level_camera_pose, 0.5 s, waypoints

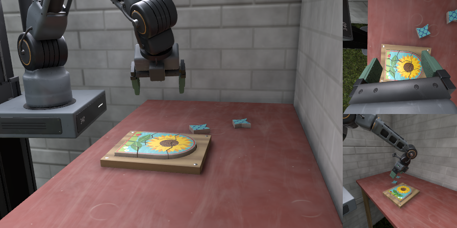R -34 161 775, 0 85 53, 100 -1 0, 94. Camera 1176, -1 29 96, 100 3 0
R492540444500585553600499500094

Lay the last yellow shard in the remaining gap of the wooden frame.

R491540445500585553600500500094
